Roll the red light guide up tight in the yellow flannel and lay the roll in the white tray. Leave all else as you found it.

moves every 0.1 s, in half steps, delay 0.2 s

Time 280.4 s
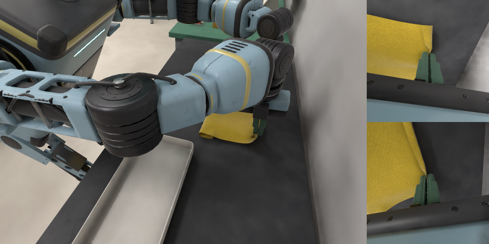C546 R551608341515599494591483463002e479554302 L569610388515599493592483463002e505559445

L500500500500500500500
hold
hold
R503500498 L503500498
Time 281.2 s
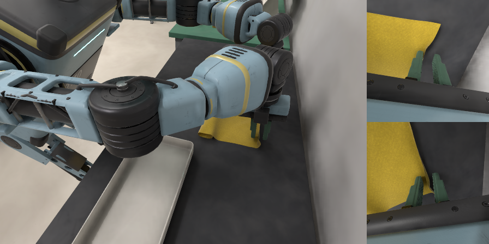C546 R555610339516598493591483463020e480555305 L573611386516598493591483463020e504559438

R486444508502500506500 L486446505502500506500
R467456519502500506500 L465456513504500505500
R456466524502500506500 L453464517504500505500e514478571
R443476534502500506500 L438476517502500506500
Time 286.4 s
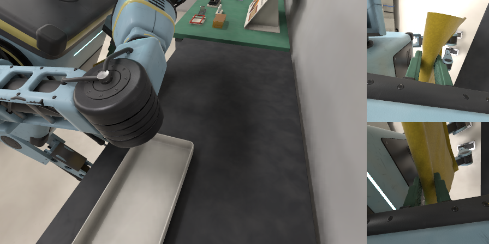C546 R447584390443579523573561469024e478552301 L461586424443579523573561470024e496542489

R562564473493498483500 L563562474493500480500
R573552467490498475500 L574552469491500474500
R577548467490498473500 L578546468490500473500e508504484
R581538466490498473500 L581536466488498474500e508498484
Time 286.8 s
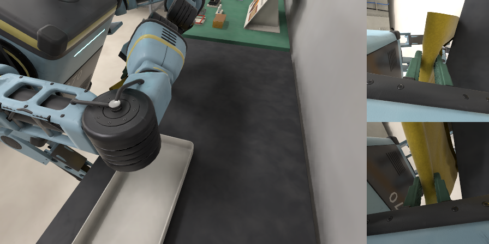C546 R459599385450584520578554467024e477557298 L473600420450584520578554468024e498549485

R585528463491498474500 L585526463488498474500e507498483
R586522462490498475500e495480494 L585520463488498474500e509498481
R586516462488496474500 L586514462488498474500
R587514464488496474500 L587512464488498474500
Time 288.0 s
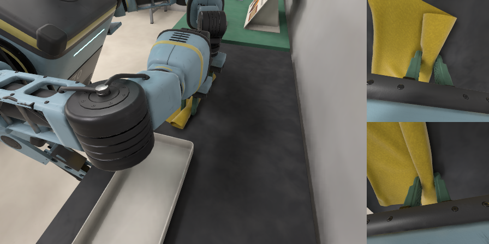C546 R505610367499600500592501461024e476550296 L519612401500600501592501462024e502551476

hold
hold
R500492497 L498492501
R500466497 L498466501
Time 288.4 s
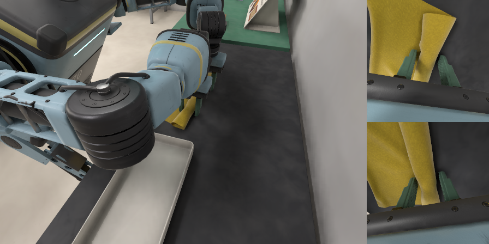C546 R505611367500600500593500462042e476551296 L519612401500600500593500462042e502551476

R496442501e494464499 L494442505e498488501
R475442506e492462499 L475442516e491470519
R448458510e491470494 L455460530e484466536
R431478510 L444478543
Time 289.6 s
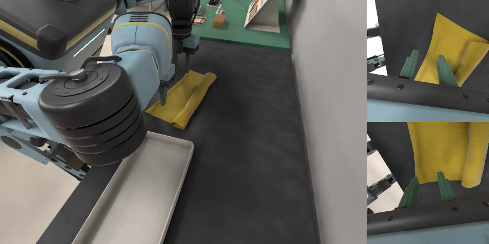C546 R479604370500600500593500462036e474544294 L498605417500600500593500462036e494548493

hold
hold
hold
R486524505 L512524496e504504492
R474546512e509514509 L521546492
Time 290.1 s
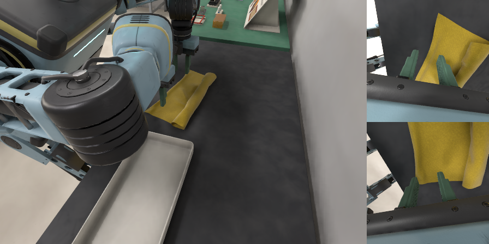C546 R479604370500600500593500462036e474544294 L498606417500600500593500462036e494548493

R480544510 L515542494
R494526502 L505526496
R499512498 L499512498
hold
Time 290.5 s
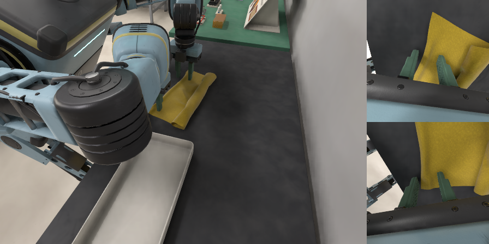C546 R476612372500600500593500462036e475547296 L501613416500600500593500462036e496551492

R500508500501500502464 L500508500501500502464
hold
hold
hold
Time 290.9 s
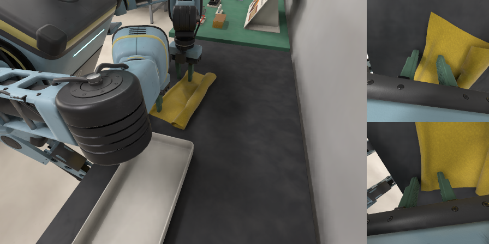C546 R476612372501600500593499462028e475547295 L501613415501600500593499462021e496551492

R497508500
hold
R499500498 L498500501
R499484498 L497486502
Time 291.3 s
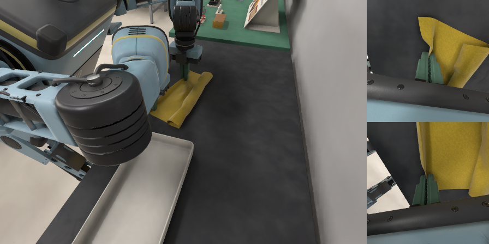C546 R476612372501600500593500462002e475547295 L501613415501600500593499462002e496551492

R502478499 L498478501
R500486500
hold
hold
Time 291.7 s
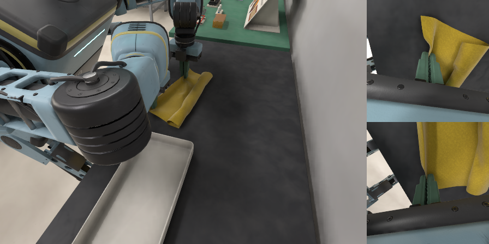C546 R475609371500600501593500462002e475546295 L501610415500600500593500462002e495550492

hold
R511482495501500504500 L508490497501500504500
R523464491501500509500 L517478493503500508500
R532452487505500511500 L525468490505500511500
R540446483505500511500 L528464487505500511500
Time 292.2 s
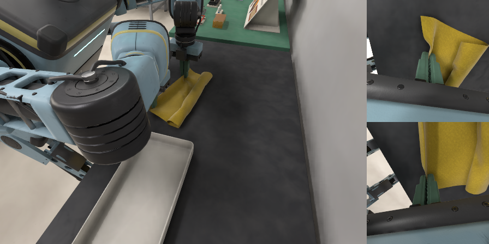C546 R477606371498600501593502462002e474545294 L502609415498600501593502462002e496549490

R551448478504500512500 L534464485503500510500
R557456476503500510500 L538470485504500509500
R563470474504500509500 L542482482505500511500
R568484471504500509500 L545492480505500511500e514494458
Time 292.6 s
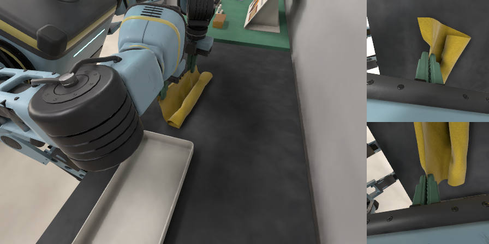C546 R487595367489599504592512463002e472543291 L509601412490599504592511463002e498547484

R569504470503500510500 L546504479504500509500e514500455
R569520472503500510500 L546512479504500509500e514508455
R563534474504500509500 L544522483505500511500e514514455
R557544476504500509500 L540526483504500509500
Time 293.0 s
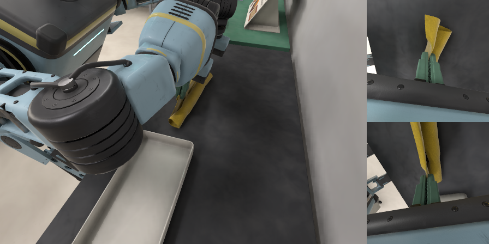C546 R501593361481598507591520463002e473546292 L519600408482598508591520463002e502547474

R543556481504500509500 L523536488504500509500
R529560489504500509500e508532511 L508542497504500509500
R510552497504500509500e507528510 L495536504504500509500
R497534502504500509500e504522505 L489520505504500509500
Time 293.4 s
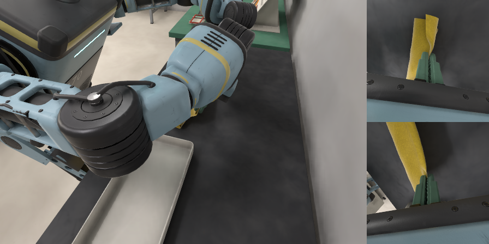C546 R512603356473596511589529464002e476554294 L525607405474596511589529464002e504552467

R491518501 L489514505
R497506500501500502514 L494506502500500503515
R500500500500500500512 L498500501498500501512
L500500500500500500500
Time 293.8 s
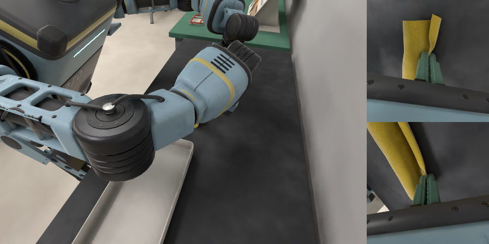C546 R512609356468594513587534465005e476557295 L524611406469594513587534465003e504553466

hold
hold
R500500500500500500497
hold
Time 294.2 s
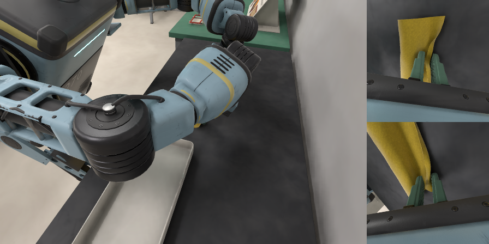C546 R512609356468594513587534465014e476557295 L524611406468594513587534465014e504553466

hold
R502500499 L502498499
R514492495 L515492494
R525484490500500500504 L525484490
R519474492498500494500 L519474492497500492500
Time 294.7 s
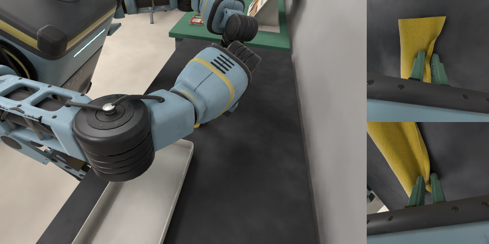C546 R513609356468594513587534465013e476557295 L524611406468594513587534465014e504553465

R507464500495500486523 L508462497495500486526
R500450510493500483500 L499440506494500485500
R495448521494500485500 L496424515494500485500e487456537
R493464542495500486500 L494428539492500486500e481456558
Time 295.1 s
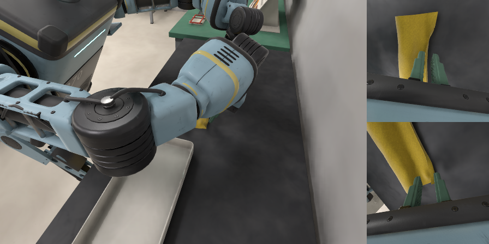C546 R516603355474596510589528464038e476551296 L528604405474596511589528464022e504549467

R492486560493500487500 L491442559493500487500e475468575
R490500569493500487500 L488458575496500488500e471484583
R490502569495500486500 L489462580495500486500e465484585
R489506567495500486500 L487466581495500486500
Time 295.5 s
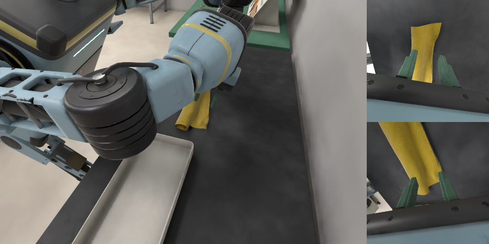C546 R514596365485599506591516463040e478547302 L526589414485599506591516463040e498541482

R488506565495500486500 L487468578495500486500
R491506556495500486500 L490474569495500489500
R494504544495500486500 L493480552495500489500
R498502524 L496490528
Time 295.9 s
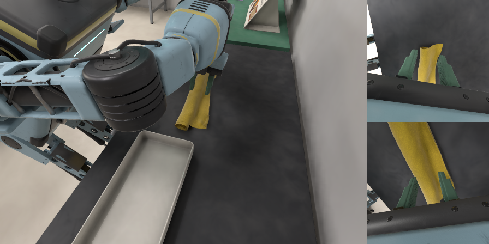C546 R512597380495600502593505462040e480545311 L523582431496600502593504463040e489541499

L499496508500500497500
hold
hold
R491506519500500500506
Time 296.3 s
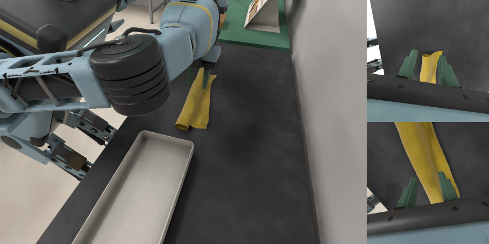C546 R511598384500600500593500462040e480544314 L522580437500600500593500462040e486541503

R486514535
R490534527
R499552508
R500556500
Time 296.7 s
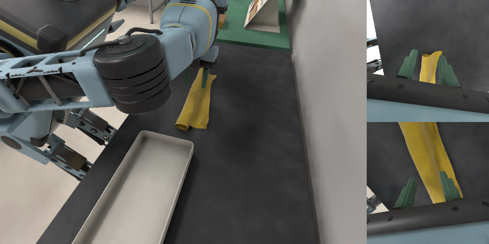C546 R509600389500600500593500462046e481546318 L522580437500600500593500462040e486541503

R500546500e502516499
R500526500
L498500501
hold
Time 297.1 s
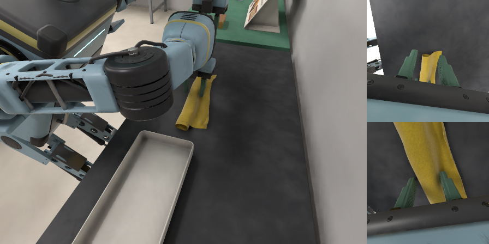C546 R510611389500600500593500462046e482550318 L522580437500600500593500462040e486541503

R500500500500500500460
R500500500500500500460
R500500500500500500461
hold
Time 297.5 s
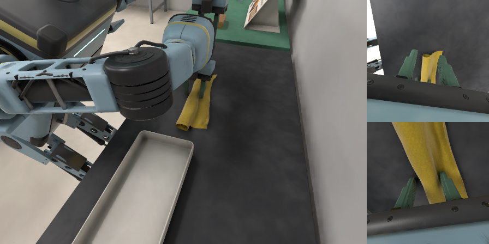C546 R510611389500600500593500462032e482550318 L522580437500600500593500462040e486541503

R500496500
R500470500
R500442500
R500430500
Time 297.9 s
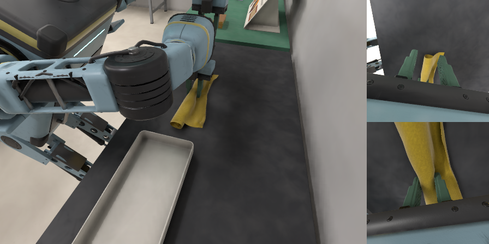C546 R509610389500600500593500462025e482548318 L522580437500600500593500462040e486541503

R500436500
R502462499
hold
R500500500
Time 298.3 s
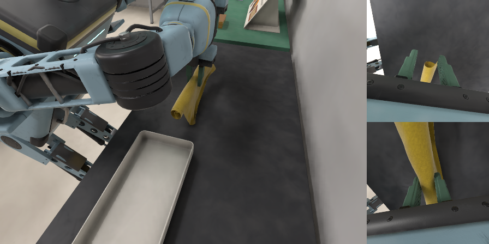C546 R509596389500600500593500462025e481542318 L522580437500600500593500462040e486541503

hold
hold
hold
hold
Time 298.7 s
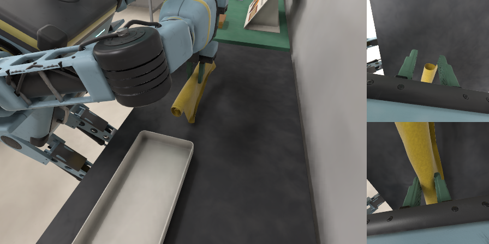C546 R509596389500600500593500462025e481542318 L522580437500600500593500462040e486541503

hold
hold
hold
hold
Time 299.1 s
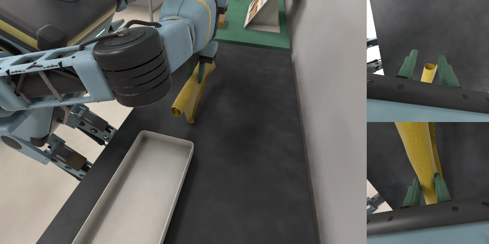C546 R509596389500600500593500462025e481542318 L522580437500600500593500462040e486541503

hold
hold
hold
hold
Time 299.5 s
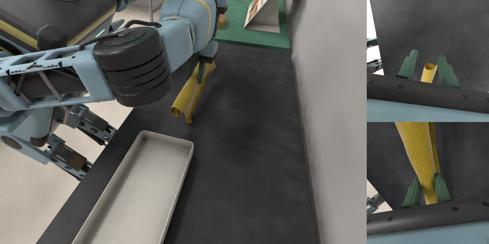C546 R509596389500600500593500462025e481542318 L522580437500600500593500462040e486541503

hold
hold
hold
hold
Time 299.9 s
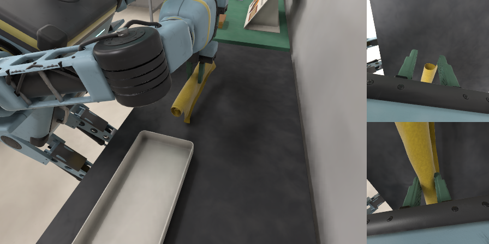C546 R509596389500600500593500462025e481542318 L522580437500600500593500462040e486541503

hold
hold
hold
hold
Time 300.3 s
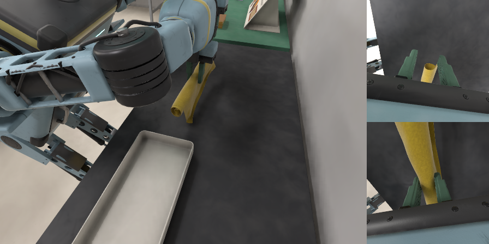C546 R509596389500600500593500462025e481542318 L522580437500600500593500462040e486541503

hold
hold
hold
R484488477501498502500
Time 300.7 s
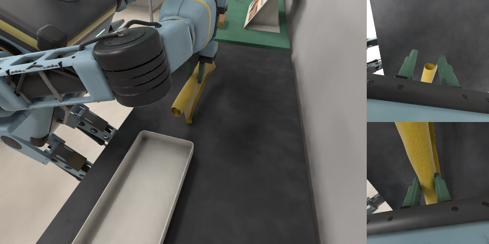C546 R509596389500600500593500462025e481542318 L522580437500600500593500462040e486541503

R466478453501498504500
R453472435501498504500
R446472428501498504500
R440476425501498504500
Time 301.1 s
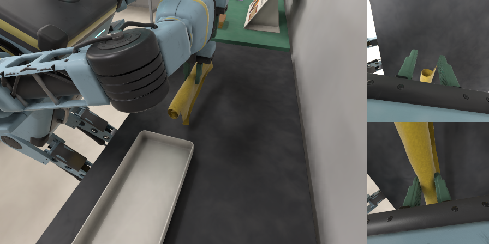C546 R505593382498600501593502463025e478541308 L522580437500600500593500462040e486541503

R439482423501498504500e462492417
R438488421502498506500e456492418
R437492422
R437496422499498506500
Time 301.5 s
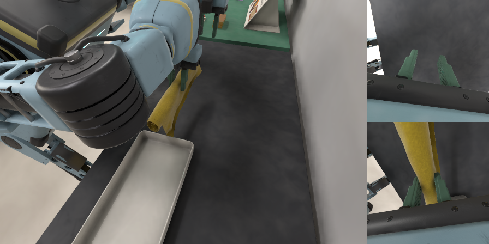C546 R492589366496600502593504465025e470539289 L522580437500600500593500462040e486541503

R437496422500498507500
R437496422
R437498422501498504500
R437500422501498504500e422512430
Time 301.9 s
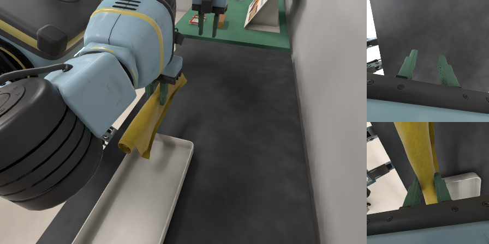C546 R479588349493600503594508466025e458541272 L522580437500600500593500462040e486541503

R438500421502498506500e414510436
R438502421502498506500
R438504421501498504500
R440506420499498506500
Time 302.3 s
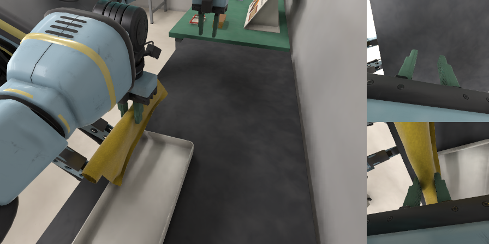C546 R465588331490599504594511467025e439544257 L522580437500600500593500462040e486541503

R443510421499498506500
R447518420501498504500
R453526421501498504500
R464528433501498504500
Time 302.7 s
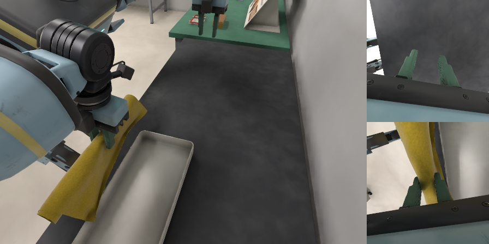C546 R452590314487599504594514469025e415551247 L522580437500600500593500462040e486541503

R475526449501498504500
R489516471
hold
hold
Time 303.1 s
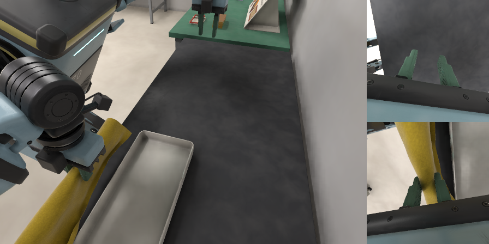C546 R445596301484598506594517470025e400556245 L522580437500600500593500462040e486541503

hold
hold
hold
hold
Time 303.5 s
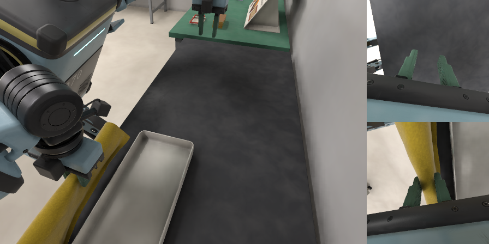C546 R445596300483598505594517470025e400556245 L522580437500600500593500463040e486541503

hold
hold
hold
hold
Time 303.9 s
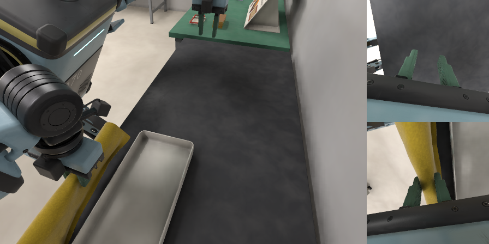C546 R445596300484598505594517470025e400556245 L522580437500600500593500462040e486541503

hold
R521510495499500498500
R541518488498500494500
R554518483497498492500
R560514481497498492500
R565510480497500492500
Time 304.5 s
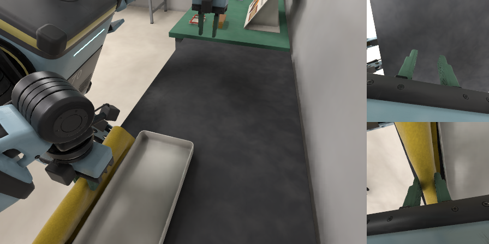C546 R453599298487599504595514471025e404556246 L522580437500600500593500462040e486541503

R565508480497500492500e532492504 Le500502500
R562516483499500491500
R557528483497500490500
R550538484497498492500
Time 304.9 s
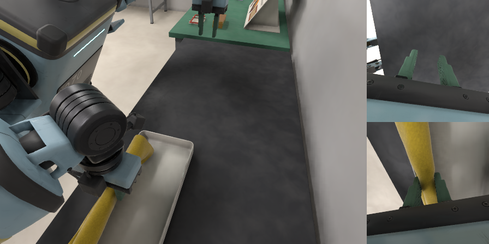C546 R467602294492600503595509470025e411556246 L522580437500600500593500462040e486541503

R545540484497498492500
R541528488497500492500
R533512491497500492500
R518504494
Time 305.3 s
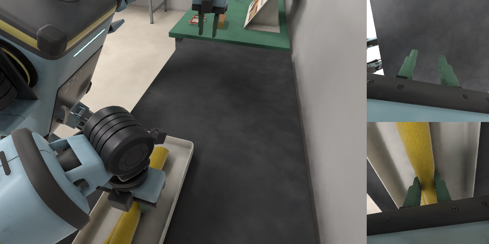C546 R477610291497600500596503471025e416557247 L522580437500600500593500462040e486541503

R506504498500500497500
hold
hold
hold
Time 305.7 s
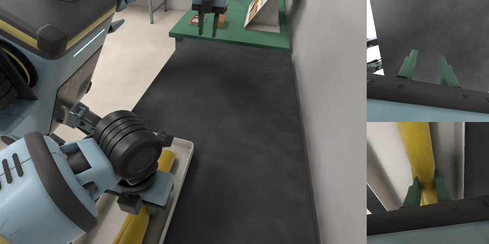C546 R480610290500600500596500471025e417558247 L522580437500600500593500462040e486541503

R500500500
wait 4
R500500500
hold
hold
hold
R500500500500500500517
hold
hold
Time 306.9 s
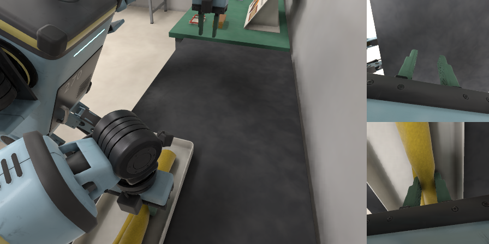C546 R480610290500600500596500471027e417558247 L522580437500600500593500462040e486541503

hold
R500492500
R500466500
R502438499
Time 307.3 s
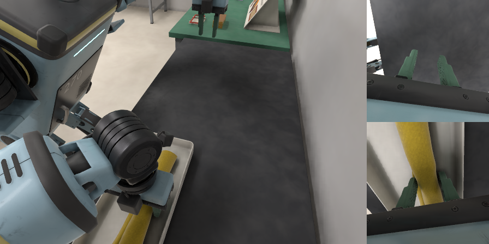C546 R480609290500600500596500471042e417557247 L522580437500600500593500462040e486541503

R499414498
R500402500
R500396500
R500402500e519464509
